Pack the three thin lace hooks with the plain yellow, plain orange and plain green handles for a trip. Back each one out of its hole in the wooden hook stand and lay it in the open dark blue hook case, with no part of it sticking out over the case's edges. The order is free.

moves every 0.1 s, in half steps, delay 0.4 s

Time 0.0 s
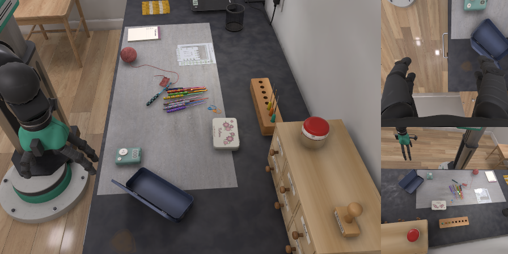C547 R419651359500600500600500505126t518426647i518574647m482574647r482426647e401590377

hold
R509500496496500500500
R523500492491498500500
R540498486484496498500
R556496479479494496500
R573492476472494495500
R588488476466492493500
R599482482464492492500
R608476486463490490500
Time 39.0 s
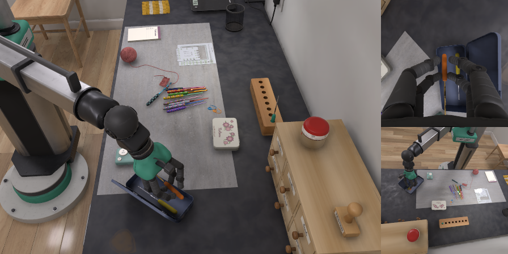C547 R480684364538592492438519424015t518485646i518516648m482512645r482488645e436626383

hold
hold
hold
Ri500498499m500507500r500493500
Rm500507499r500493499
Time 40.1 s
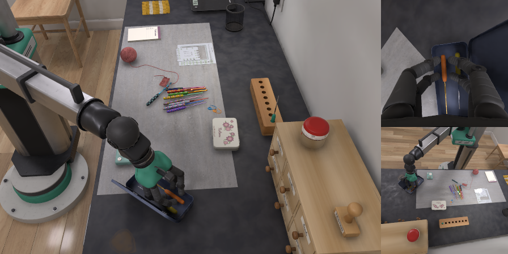C547 R481691364539592492438520424013t518485646i518515647m482518643r482482643e436634383

hold
hold
R500498500
R500490500e500490500
R500476500e499476498
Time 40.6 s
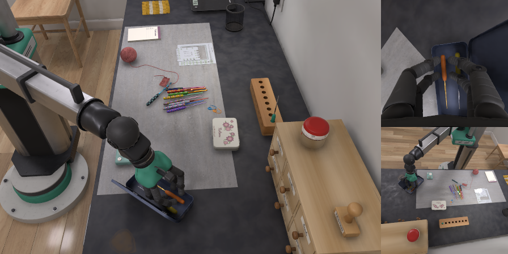C547 R481691364539592492438520424013t518485646i518515647m482516647r482483646e436634383

R500460500e497464499
R500448500e494456501
R500442500e492456501
R500444500e494456501
R500446500e497456499
R500452500e502456499
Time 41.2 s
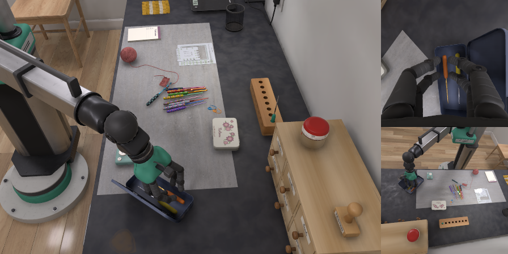C547 R481684364540591492439520424013t518485646i518515647m482516647r482483646e436630383

R500466500e507462497
hold
R500498500
hold
hold
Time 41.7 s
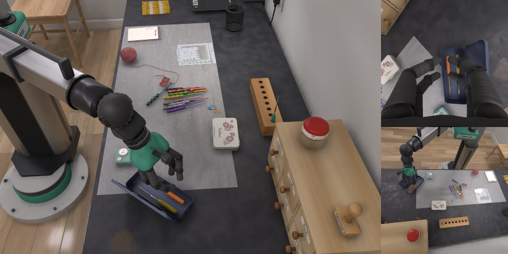C547 R480672364540591492439520424013t518485646i518515647m482516647r482483646e435617383

R507498501495494498500t500497500i500503500m500501500
R517496503488488499500t500489500i500511500m500510500r500491500
R525494506481484497500t500489500i500511500
R533490505475478498500
R539488509469472499500
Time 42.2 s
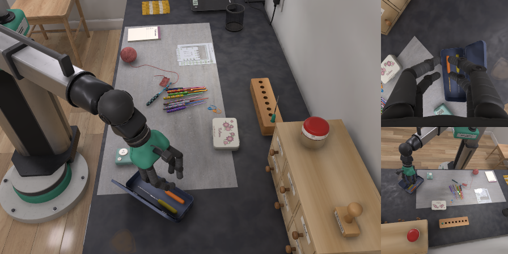C547 R481671364540591492439519423014t518485646i518515647m482516647r482483646e436615383

R547486516464468499500
R551484521459464501500
R555480526458462504500
R555478530457460506500
R553478535457460506500
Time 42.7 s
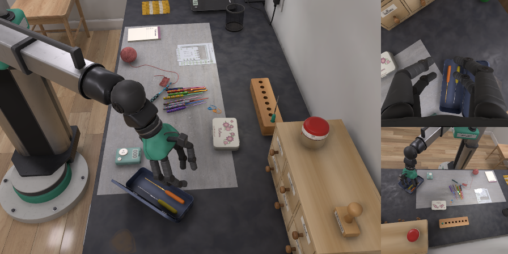C547 R490668366544588480457501410036t518474647i518526647m482526647r482474646e441614390

R551480541458460508500
R551482545457460513500
R550482548458462514500
R547484551459462516500
R545486556458462519500
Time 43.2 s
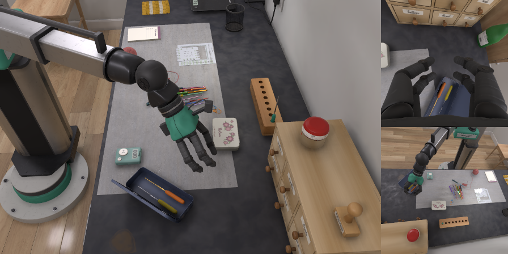C547 R505663373550579464493462408036t518474646i518526647m482526647r482474646e450614405

R543488562459462521500
R542490564462462524500
R540492565464462527500
R543494566465462529500
R544496568466462531500
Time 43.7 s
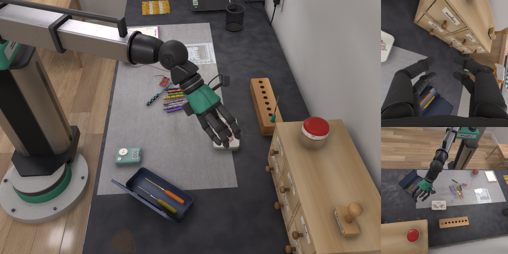C547 R518658387553571453532432434036t518474646i518526647m482526647r482474646e461615422

R544500568466464533500
R545502570468464532500
R545504570469464534500
R543506571471466537500
R544508572472466539500
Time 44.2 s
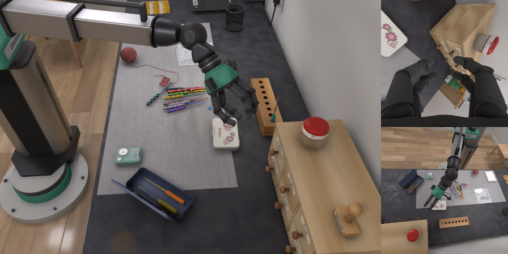C547 R530657405552568449568431477036t518474646i518526647m482526647r482474646e472615441

R540508574473466538500
R536508569475468537500
R531508565479472536500
R525508555482476532500
R517506547486480528500
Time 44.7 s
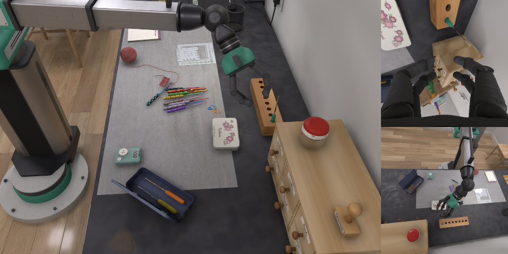C547 R542658425546570446589459521036t518474646i518526647m482526647r482474646e487615460

R513506538490484522500
R510504528492488517500
R506502517496492511500
R503502512498496505500
hold
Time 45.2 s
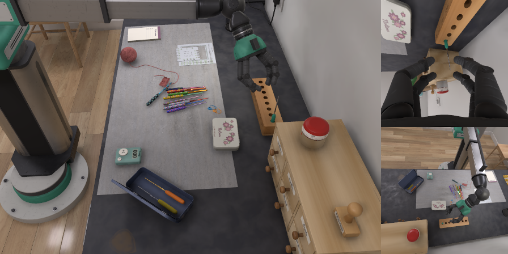C547 R548660440537574443588492547036t518474646i518526647m482526647r482474646e500615476

hold
R500500500500500500500
hold
Rt500489500i500511500
Rt500484500i500515502
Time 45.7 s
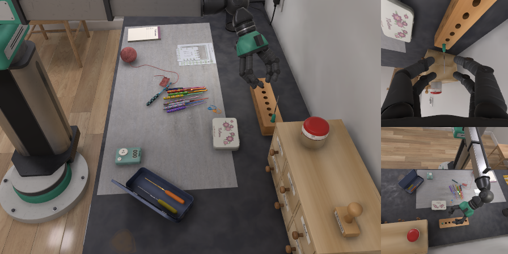C547 R549660444535574443586500551036t518474646i518526647m482526647r482474646e503615480

Ri500515501
Rt500493500i500516500
Ri500516499
Ri500514499
Ri500510499
Ri500507500
Ri500505500
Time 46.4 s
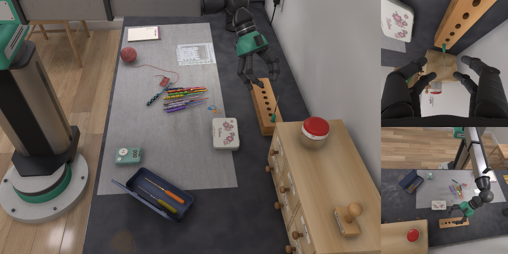C547 R549660444535574443586500551069t518458647i518543648m482526647r482474646e503615480

Ri500505500
Ri500505500
Ri500505500
Ri500505500
R501500497i500502500
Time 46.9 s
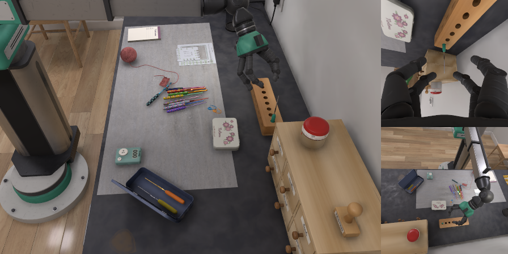C547 R549660444535574443586500551089t518457647i518562647m482526647r482474646e503615480

R506500489i500502500
R512500479i500503500
R520500467
R524500461
R523500463
R517500470
R511500480
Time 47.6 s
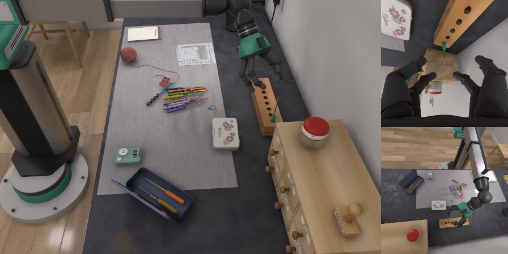C547 R551660441535574443586500551096t518457647i518570647m482526647r482474646e504615478

R507500486
hold
hold
hold
R500504500
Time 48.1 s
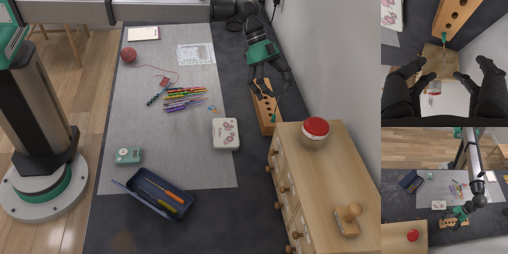C547 R556660433534574443586500551097t518457647i518570647m482526647r482474646e510615470

R500514500e501516502
R500530500e501530502
R500544500e502540499
R500556500e505544496
R500556500e505544496
R500552500e504544498
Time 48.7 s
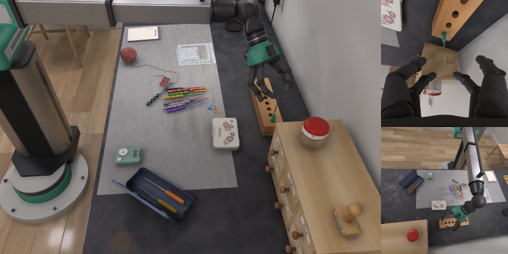C547 R556662432535574443586500551097t518457647i518570647m482526647r482474646e510616469

R500552500e504544498
R500552500e504544498
R500550500e502544499
R500546500e501544502
R500536500e498542505
